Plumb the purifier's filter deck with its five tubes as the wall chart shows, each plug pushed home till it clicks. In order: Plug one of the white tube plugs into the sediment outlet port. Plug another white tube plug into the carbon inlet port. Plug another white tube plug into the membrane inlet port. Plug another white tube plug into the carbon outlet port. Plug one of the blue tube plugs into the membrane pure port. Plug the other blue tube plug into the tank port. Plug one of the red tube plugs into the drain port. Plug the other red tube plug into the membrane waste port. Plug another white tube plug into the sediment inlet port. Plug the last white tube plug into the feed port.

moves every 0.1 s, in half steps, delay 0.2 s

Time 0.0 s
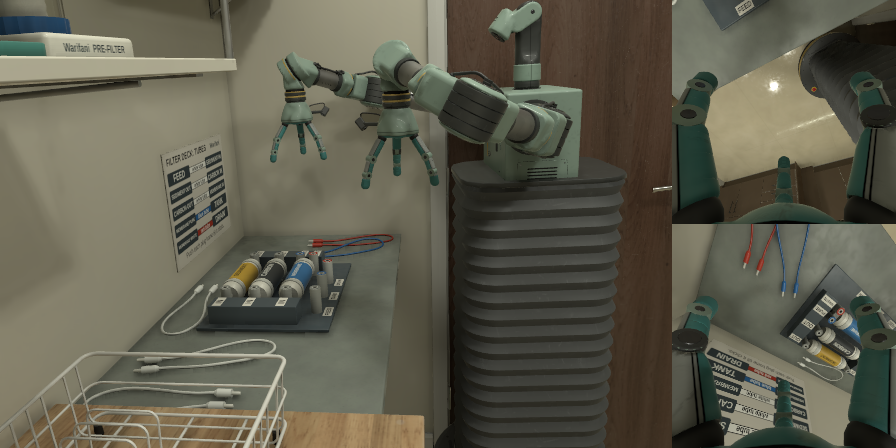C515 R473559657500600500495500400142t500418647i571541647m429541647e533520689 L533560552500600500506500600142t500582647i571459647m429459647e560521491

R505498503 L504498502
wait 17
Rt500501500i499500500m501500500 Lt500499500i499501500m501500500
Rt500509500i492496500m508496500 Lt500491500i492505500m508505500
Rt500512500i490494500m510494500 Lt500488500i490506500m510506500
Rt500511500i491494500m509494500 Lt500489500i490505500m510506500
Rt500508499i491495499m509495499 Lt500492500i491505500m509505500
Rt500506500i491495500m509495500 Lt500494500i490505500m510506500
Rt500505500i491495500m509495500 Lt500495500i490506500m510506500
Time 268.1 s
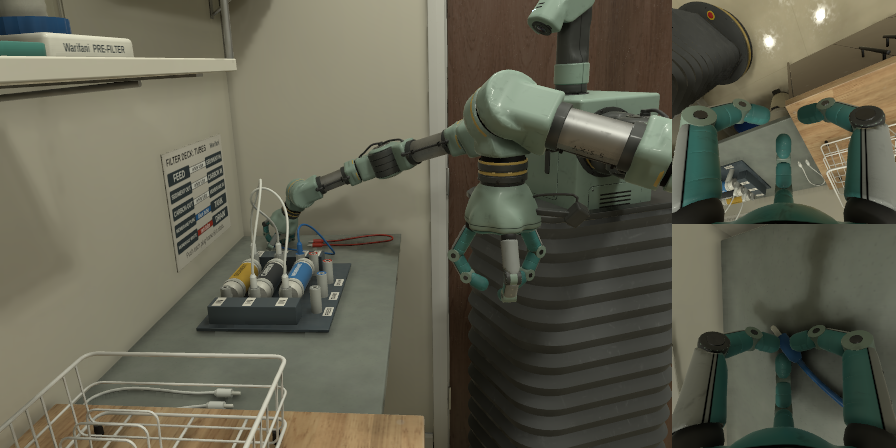C515 R441636689450578538562563453014t500487632i514507632m486507631e536566652 L553575425500600501494501400032t500524633i521487632m479487633e616536399

Rt500503499
Rt500503499i493497495m506498496
R503498499i492497495m507498496
R503494499t500503499i491496494m508497495
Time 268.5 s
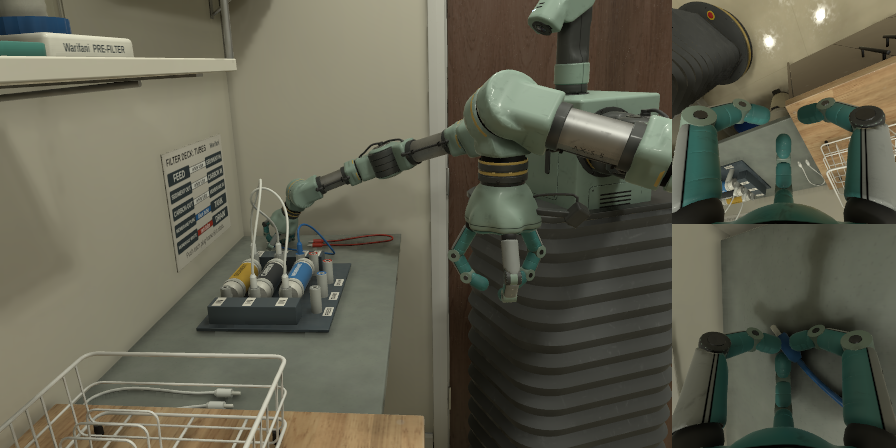C515 R441636689450578539562563453013t500488631i514507632m487507632e536566652 L553575425500600501494501400032t500524633i521487632m479487633e616536399

R503488499
R503480499t500503499i489495492m509497494
R503474499t500503499m510497494
R503468499t500503499i488495491m511497493
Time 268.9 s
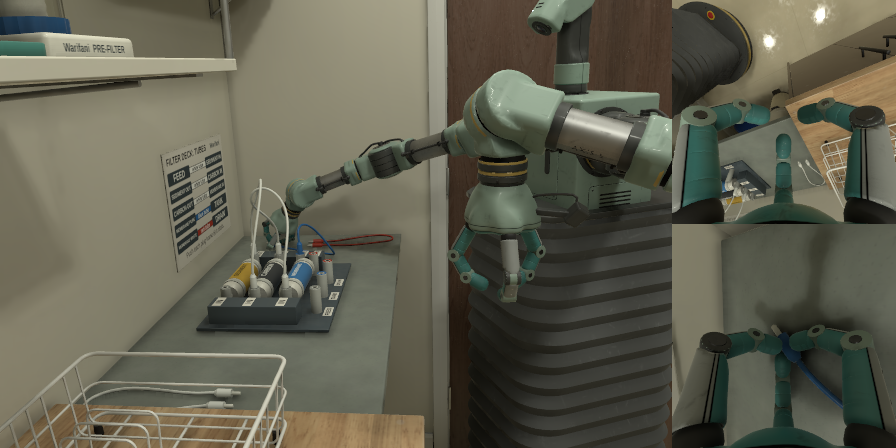C515 R441636689450578538562563453011t500489630i514507632m487506631e536566653 L553575425501600501494501400032t500524633i521487632m479487633e616536399

R504466497i487495490m512497492
R504472497t500504498i486494490m513497492
Ri486494489m514497491
Ri485493488m514496490
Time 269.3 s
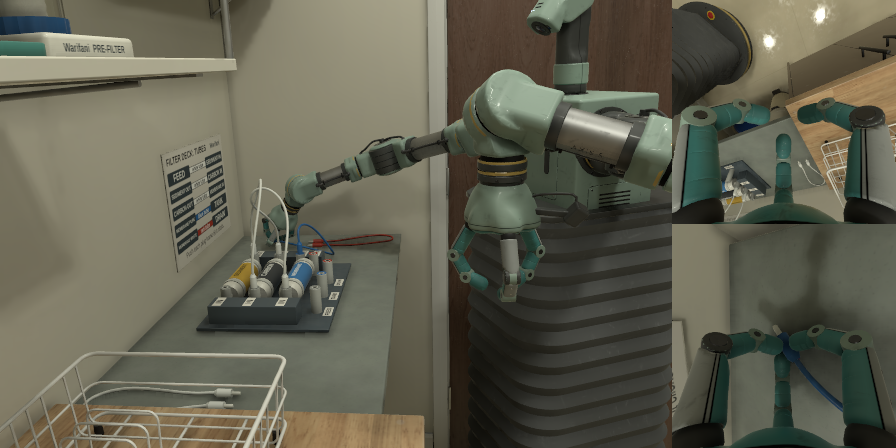C515 R441632689450578538562563453011t500490630i514507632m486506631e537564655 L553575426500600501494501400032t500524633i521487632m479487633e616536399

Rt500504498i484493488m515496490
Ri484493487m515496489
hold
Rm516496489
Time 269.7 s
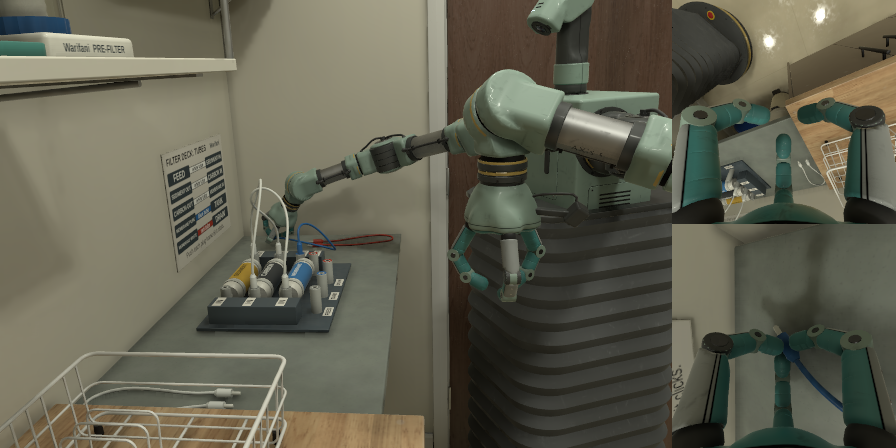C515 R441630689450578538562563453010t500491630i514507632m487506631e537563655 L553575426500600501494501400032t500524633i521487632m479487633e616536399

Ri483494487
R504490497500502500500m516497489
R507468490497504501500t500503499
R511446483494508504500
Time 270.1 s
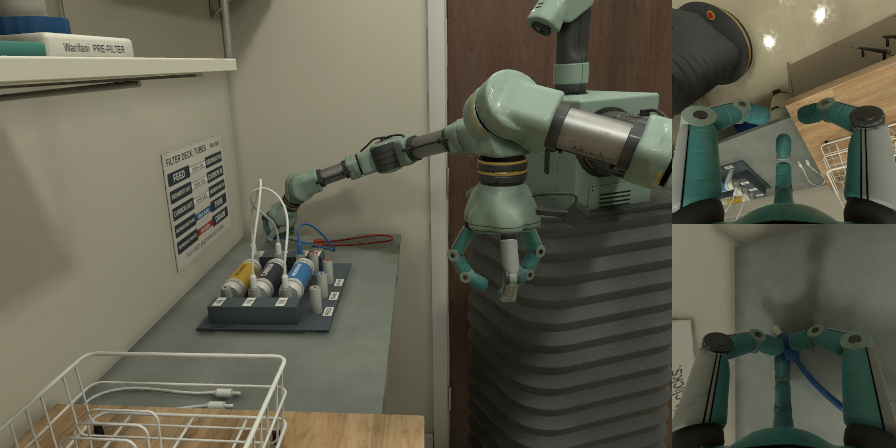C515 R441630689450578538562563453010t500491630i514507632m487506631e537563656 L553575426500600501494501400032t500524633i521487632m479487633e616536399

R516432472487516509500
R520430461479524514500i483494486
R523434451473532518500m517497488
R526440444470536519500i482494486
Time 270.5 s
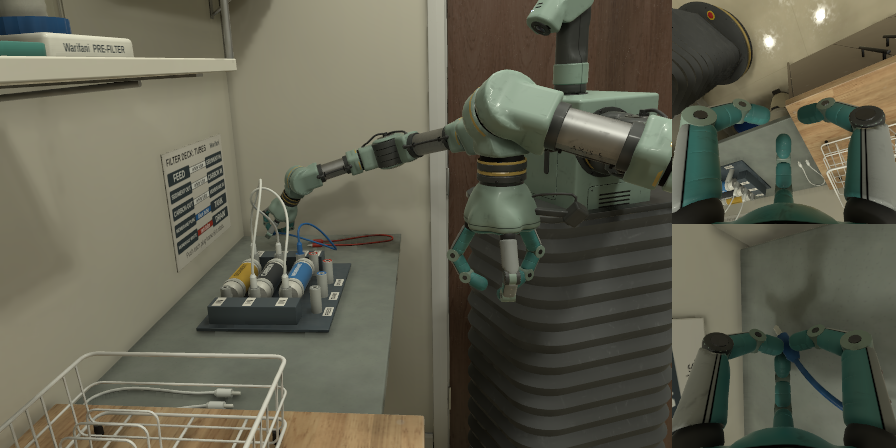C515 R442625687450578538559562449010t500491630i514507632m487506631e540560659 L553575426501600501494501400032t500524633i521487632m479487633e616536399

R527444438470536519500t500502500
R529448434470536519500
R532450429469538518500e518478518
R533454427469538518500e511476514
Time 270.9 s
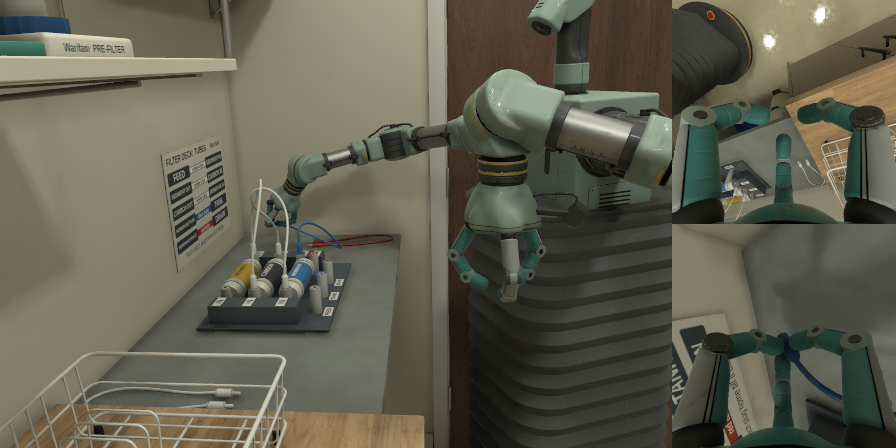C515 R445615679449578536542559431010t500491630i514507632m487506631e545556664 L553575426500600501494501400032t500524633i521487632m479487633e616536399

R535458423469538518500e506480510
R536462420469538516500e504486506
R536464415468538515500i482494485e503490504
R536466415468538515500m517498488e500496500
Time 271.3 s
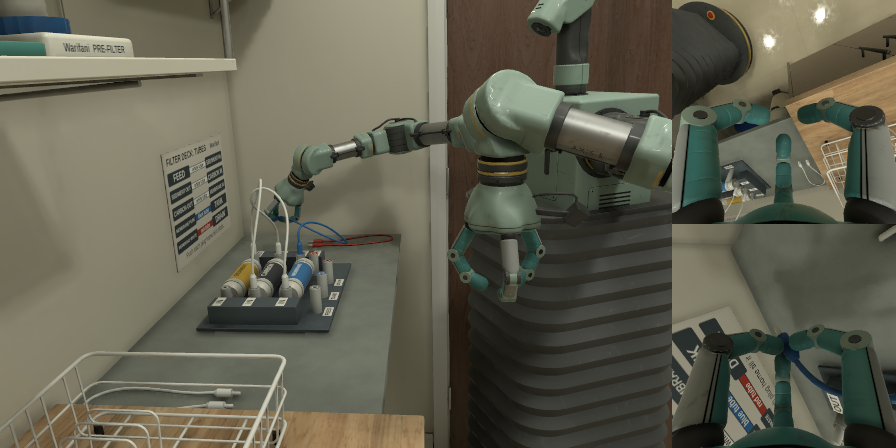C515 R450608668448579533521549416010t500491631i514506632m487506631e548552668 L553575426501600501494501400032t500524633i521487632m479487633e616536399

R537468414468538515500t500501500
R538472412468538515500m517496488
R539474410468538515500i481498486
R540478408468538515500t500509494i484497491m513489490
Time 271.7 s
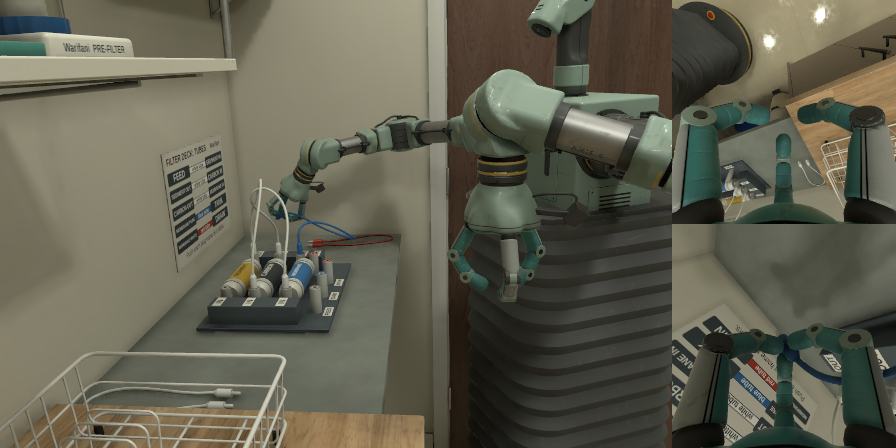C515 R455603653448580530496533406010t500490631i515503631m489510631e549550668 L553575426501600501494501400032t500524633i521487632m479487633e615536400

R540478408468538515500
R540480408469538513500i487500495
R540482408469538513500t500507496i489497494m507492495
R537486414471536512500t500496504i501504505m495499505
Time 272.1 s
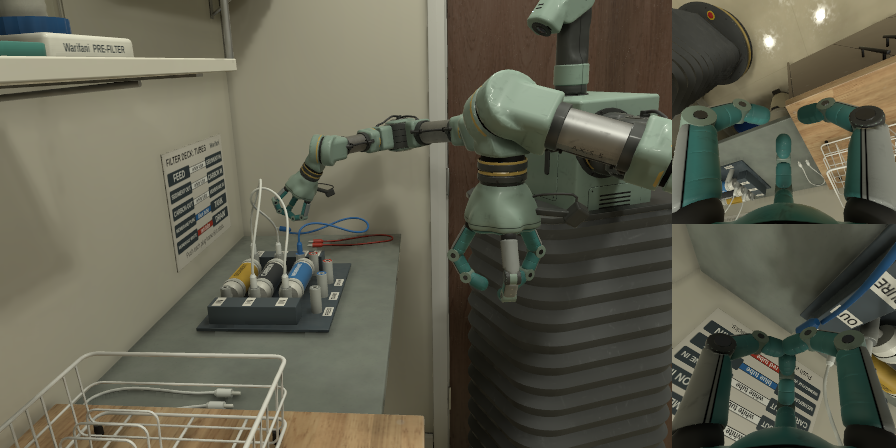C515 R460600640447580527477518404000t500494629i509502628m496506627e548551668 L553575425501600501494501400032t500524633i521487632m479487633e615536399

R526490439479526510500i501503504
hold
hold
hold
